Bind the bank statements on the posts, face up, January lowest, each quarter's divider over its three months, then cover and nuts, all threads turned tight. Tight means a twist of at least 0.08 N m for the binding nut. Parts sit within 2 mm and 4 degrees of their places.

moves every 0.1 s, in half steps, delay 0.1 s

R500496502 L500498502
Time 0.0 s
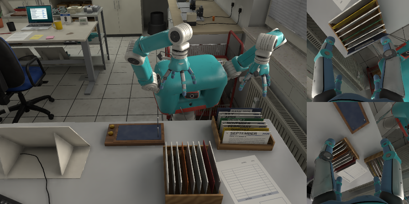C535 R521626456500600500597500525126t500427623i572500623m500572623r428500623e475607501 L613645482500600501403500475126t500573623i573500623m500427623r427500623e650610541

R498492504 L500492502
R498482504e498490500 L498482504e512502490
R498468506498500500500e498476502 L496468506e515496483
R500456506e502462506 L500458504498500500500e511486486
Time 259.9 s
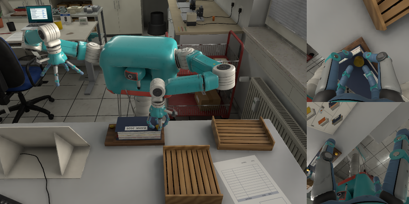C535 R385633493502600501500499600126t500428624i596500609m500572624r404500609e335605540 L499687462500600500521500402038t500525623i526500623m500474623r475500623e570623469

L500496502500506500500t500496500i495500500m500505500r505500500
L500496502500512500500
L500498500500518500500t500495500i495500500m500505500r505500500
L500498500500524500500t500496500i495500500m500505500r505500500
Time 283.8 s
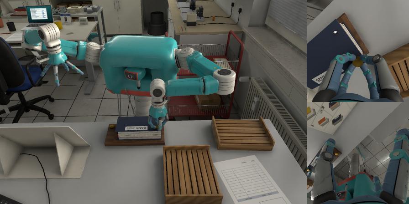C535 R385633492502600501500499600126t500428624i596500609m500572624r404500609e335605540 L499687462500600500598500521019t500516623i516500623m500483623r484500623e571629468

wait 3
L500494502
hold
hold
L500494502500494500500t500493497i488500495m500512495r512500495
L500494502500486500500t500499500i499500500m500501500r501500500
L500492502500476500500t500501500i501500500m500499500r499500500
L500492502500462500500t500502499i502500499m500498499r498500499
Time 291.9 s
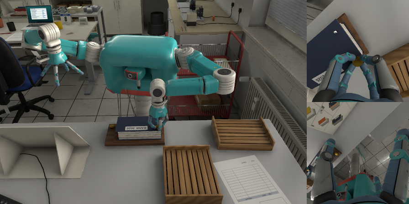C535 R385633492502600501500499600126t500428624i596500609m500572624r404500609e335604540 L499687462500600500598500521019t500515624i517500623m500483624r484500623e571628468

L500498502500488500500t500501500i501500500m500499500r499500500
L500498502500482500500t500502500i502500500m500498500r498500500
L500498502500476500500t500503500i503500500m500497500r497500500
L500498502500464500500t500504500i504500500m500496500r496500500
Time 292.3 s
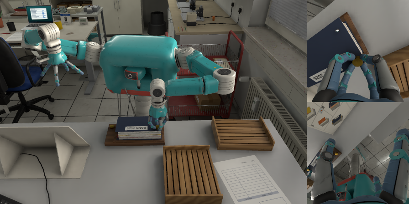C535 R385633493502600501500499600126t500428624i596500609m500572624r404500609e335604540 L499687462500600500596500529023t500517624i518500624m500481624r482500623e571628468

L500496502500448500500t500508499i507500499m500493499r492500499
L500496500498420500500i506500500r494500500
L500498500498396502500i504500500m500496499
L500498502500386502500m500499500
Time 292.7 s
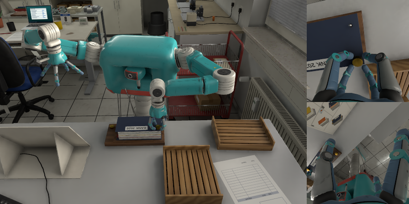C535 R385633493502600501500499600126t500428624i596500609m500572624r404500609e335604540 L499687462500600500576500566036t500525623i524500623m500476623r476500623e571628468

L502498502500384500500
L500498502500384500500
L500498502500382502500e498494500
L500496502498382502500
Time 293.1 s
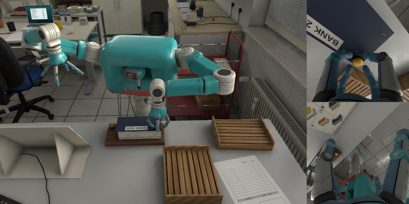C535 R385633493502600501500499600126t500428624i596500609m500572624r404500609e335604540 L499687462500600500498500600039t500526623i526500623m500474623r474500623e571629468

L502496500498382500500
L500496500500382500500
L500498502500384502500
L500498502500384502500
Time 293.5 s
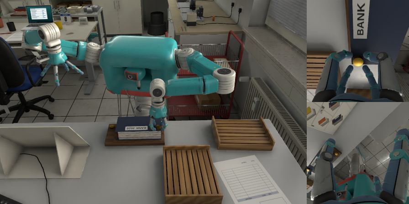C535 R385633493502600501500499600126t500428624i596500609m500572624r404500609e336605540 L499687462500600500428500570038t500526623i526500623m500474623r474500623e571628468

L502498502500382500500e498494500
L500496502500382500500
L500496500498382500500
L500498500498382502500
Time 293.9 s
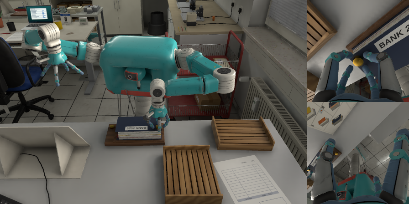C535 R385633493502600501500499600126t500428624i596500609m500572624r404500609e336605540 L499687462500600500402500478038t500526623i526500623m500474623r474500623e571627468

L500498502500384502500
L500496502500384500500
L500498502500382500500e498492500
L500498502500384500500
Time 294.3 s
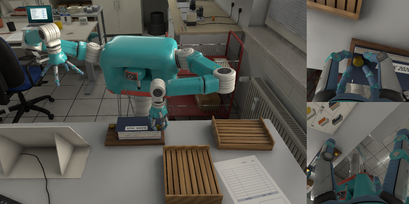C535 R385633493502600501500499600126t500428624i596500609m500572624r404500609e336605540 L499687462500600500456500410038t500526623i526500623m500474623r474500623e571627468

L500496502498384500500
L500498502500382500500
L500498500500390502500
L500498500500432502500
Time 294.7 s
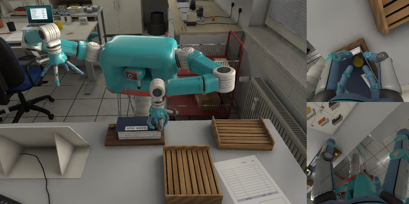C535 R385633493502600501500499600126t500428624i596500609m500572624r404500609e335604540 L499687462500600500542500409038t500526623i526500623m500474623r474500623e571626468

L500496502500476500500
hold
hold
L502498502500508500500t500496500i496500500m500504500r504500500
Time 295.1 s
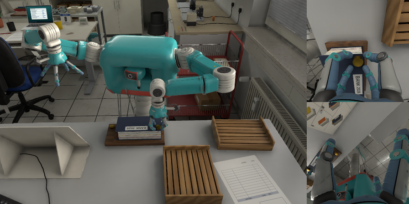C535 R385633493502600501500499600126t500428624i596500609m500572624r404500609e335604540 L499687462500600500568500426038t500526623i526500623m500474623r474500623e571626469

L502498502500514500500t500495500i495500500m500505500r505500500
L500498502500518500500t500495500i495500500m500505500r505500500
L500498502500522500500t500495500i495500500m500505500r505500500
L500498500498532500500t500495500i495500500m500505500r505500500
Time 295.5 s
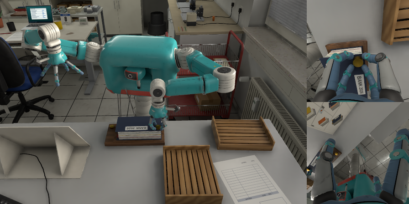C535 R385633493502600501500499600126t500428624i596500609m500572624r404500609e335604540 L499687462500600500561500421030t500522623i522500623m500478623r478500623e571626469

L500498500498542500500t500495500i495500500m500505500r506500500
L500498502500550500500t500495500i495500500m500506500r506500500
L500498502500556500500t500499500i498500499m500503499r502500499e498496500
L500500502500558498500t500494497i490500495m500510495r510500495
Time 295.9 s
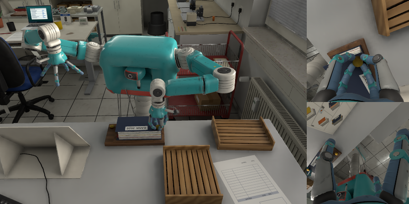C535 R385633493502600501500499600126t500428624i596500609m500572624r404500609e335604540 L499687462500600500534500406022t500517624i518500624m500482624r482500624e571627469

L500500502500560498500t500489493i483500490m500518490r518500490
L502498502500560500500t500485491i479500488m500522487r522500487
L502496502500560500500t500486492m500521488
L502496502500560500500
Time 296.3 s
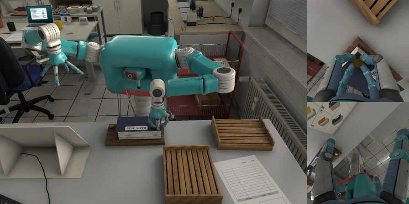C535 R385633492502600501500499600126t500428624i596500609m500572624r404500609e335604540 L499688462500600500489500401019t500516622i516500622m500483623r483500623e571627468

L500496502500558500500
L502496502500558500500
L502496502500560500500
L502494502500560498500
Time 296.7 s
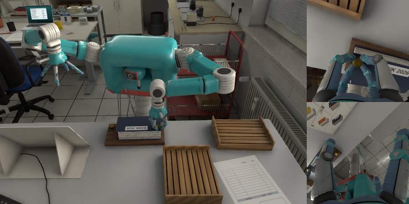C535 R385633492502600501500499600126t500428624i596500609m500572624r404500609e335604540 L499688462500600500447500415019t500516622i516500622m500484623r484500623e571627468

L502494502500560498500e500494500
L502496502500560500500
L502496502500558500500
L502494502500558500500
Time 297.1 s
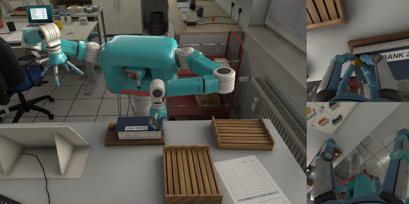C535 R385633492502600501500499600126t500428624i596500609m500572624r404500609e335604540 L499688462500600500418500443019t500516622i516500622m500484623r484500623e571627468

L502494502500560500500
L502494502500560500500
L502494502498560500500
L502494502498558500500
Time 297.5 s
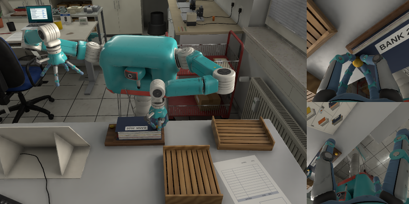C535 R385633492502600501500499600126t500428624i596500609m500572624r404500609e335604540 L499688462500600500401500490019t500516622i516500622m500484623r484500623e571628468

L502494502500558500500
L502494502500560498500e500494500
L502496502500560498500
L502496502500560500500
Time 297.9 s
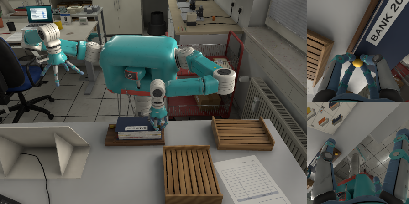C535 R385633492502600501500499600126t500428624i596500609m500572624r404500609e335604540 L499688462500600500404500529019t500516622i516500622m500484623r484500623e571628468

L502494502500556500500
L502494502500542500500
L502496502500528500500i480501489m500519489r520501488
L500498502500490500500i480501489r520501489
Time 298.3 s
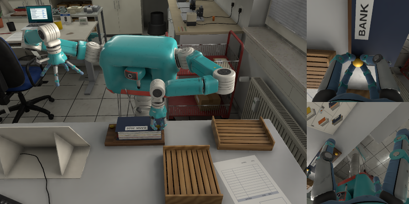C535 R385633492502600501500499600126t500428624i596500609m500572624r404500609e335604540 L499688462500600500426500568019t500516623i516500623m500484623r484500623e571628468

Li480501489r520501489
Li480501489r520501489
Li480501489r520501489
Li480501489r520501489
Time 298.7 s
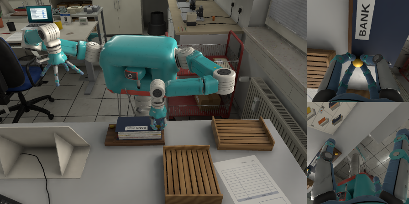C535 R385633493502600501500499600126t500428624i596500609m500572624r404500609e335604540 L499688462500600500423500564021t500517623i517500623m500483623r483500623e571628468

Lt500491496i487501494m500512494r513501494
L500496502t500498499i498500499m500502499r502500499
Lt500501500i501500500m500499500r499500500
Lt500503500i502500500m500498500r498500500
Lt500503500i503500500m500497500r497500500
Lt500504500i503500500m500497500r496500500
Lt500502500i503500500
Lt500502500i503500500m500497500
Lr498500500
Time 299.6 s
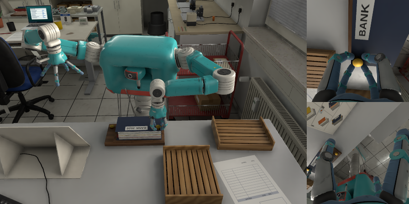C535 R385633493502600501500499600126t500428624i596500609m500572624r404500609e335604540 L499688462500600500424500564029t500522623i521500623m500479623r478500623e571628468

hold
L500496502t500501500
L500490502
L500482502
L500472502
L492470504
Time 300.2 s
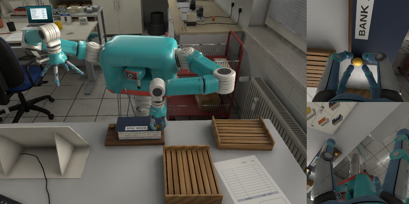C535 R385633493502600501500499600126t500428624i596500609m500572624r404500609e335604540 L499686462500600500424500564033t500523623i523500623m500477623r477500623e571627468

L472476509500502498500
L447484516500502496500
L419492523500504494500
L399498530500504494500
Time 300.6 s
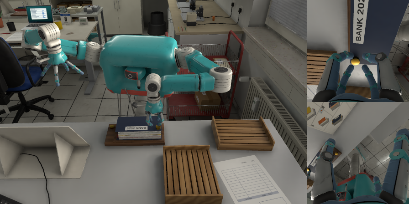C535 R385633493502600501500499600126t500428624i596500609m500572624r404500609e335604540 L493681464501600500424501565033t500523623i523500623m500477623r477500623e564625466

L387498535500504494500
L381496537500504494500
L379496539500504494500
L379498539500504494500
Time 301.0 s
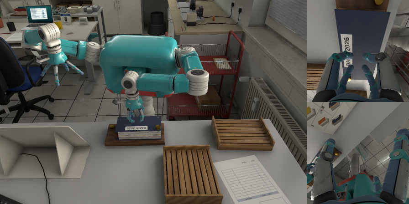C535 R385633493502600501500499600126t500428624i596500609m500572624r404500609e335604540 L469681471506600500426505568033t500523623i523500623m500477623r477500623e537625462

L381498537500504494500
L393500534500504494500
L413506528498504496500
L439516520498504498500
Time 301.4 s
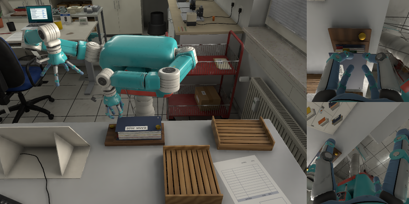C535 R385633493502600501500499600126t500428624i596500609m500572624r404500609e335604540 L444681480512599500429508570033t500523623i523500623m500477623r477500623e509625469

L470530511500502498500
L492542506
L504542502
L506532502
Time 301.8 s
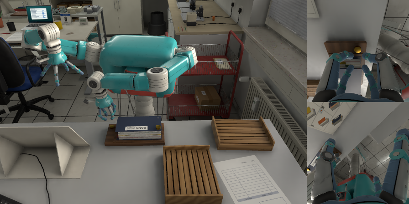C535 R385633493502600501500499600126t500428624i596500609m500572624r404500609e335604540 L435687483514599500430510571033t500523623i523500623m500477623r477500623e499629474

L504520502
L502508502
hold
hold
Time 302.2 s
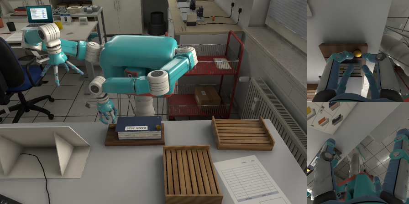C535 R385633493502600501500499600126t500428624i596500609m500572624r404500609e335604540 L436693483514599500430510571033t500523623i523500623m500477623r477500623e500632473

L502500500500500504500
L504502500500500506500
L506506500500500508500
L504512500498500508500
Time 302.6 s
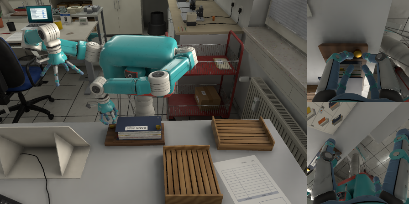C535 R385633493502600501500499600126t500428624i596500609m500572624r404500609e335604540 L436694482511599500430508571033t500523623i523500623m500477623r477500623e501632472

L504520500
L504526500
L502526502
L502522502
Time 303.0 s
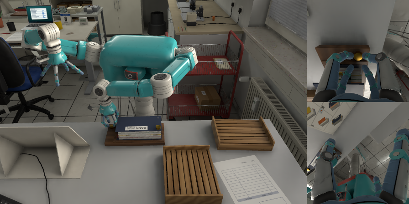C535 R385633493502600501500499600126t500428624i596500609m500572624r404500609e335604540 L437698482508600499430506571033t500523623i523500623m500477623r477500623e504635471

L504518500m500499500
L502512500500500504500
L496504500500500510500m500498500
L492500502500498512500m500498500
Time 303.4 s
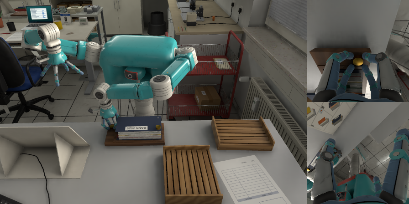C535 R385633493502600501500499600126t500428624i596500609m500572624r404500609e335604540 L437703482507600499430506571032t500523623i523500623m500478623r477500623e503637471

L492498502500498510500m500499500
L494496500500500506500
L496496500
Lm500501500
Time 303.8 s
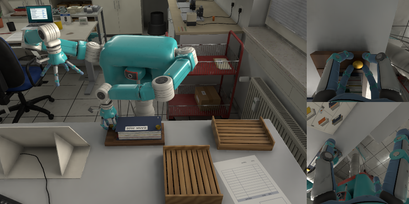C535 R385633493502600501500499600126t500428624i596500609m500572624r404500609e335604540 L435703482501600500429501571033t500523623i523500623m500476623r477500623e505638470

L500498502
hold
hold
L508500502t500496500i496500500m500504500r504500500
L514500501i495500500m500505500r505500500
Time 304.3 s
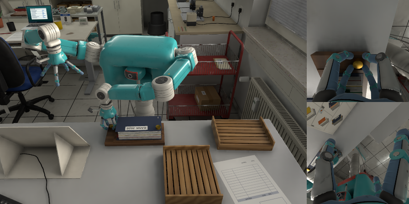C535 R385633493502600501500499600126t500428624i596500609m500572624r404500609e335604540 L435703482500600500429500571033t500523623i523500623m500477623r477500623e505638470

L510500502t500496500i495500500m500505500r505500500
Lt500495500i495500500m500505500r505500500
Li495500500m500505500r505500500
Lt500499500i499500500m500501500r505500500
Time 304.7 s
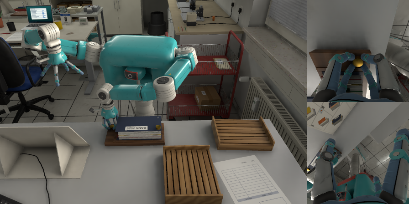C535 R385633493502600501500499600126t500428624i596500609m500572624r404500609e335604540 L437703482501600500429501571023t500518623i518500623m500482623r481500623e507638470

Lt500496498i493500497m500507497r507500497
L500498500t500491495i486500493m500514493r513500493
L498488500t500487493i481500489m500519489r518500489
L496472502t500488494m500518490r517500490
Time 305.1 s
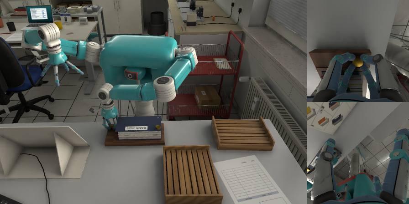C535 R385633493502600501500499600126t500428624i596500609m500572624r404500609e335604540 L437703482501600500429500571020t500516623i517500623m500483623r484500623e507638470

L494448502r516500491
L494428502i483500491m500516492
L496418502
L500418502500498502500
